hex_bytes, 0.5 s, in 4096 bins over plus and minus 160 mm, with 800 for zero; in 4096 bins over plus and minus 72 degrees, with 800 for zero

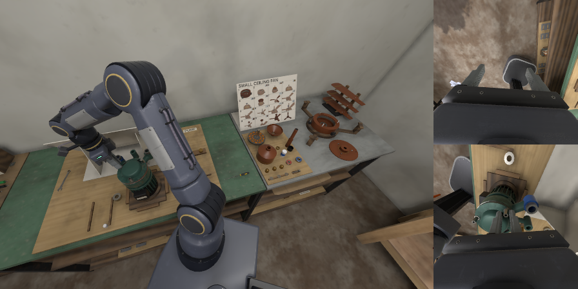R -399 553 338, 17 98 -4, -52 13 84, 16. L -544 469 -356, 1 100 1, -3 -1 100, 92. Base. Head -76 52. Camera 793, 0 78 62, 100 0 0

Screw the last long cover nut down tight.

7FD8048017FA7FE191DA880080080080080080029A800800800800800
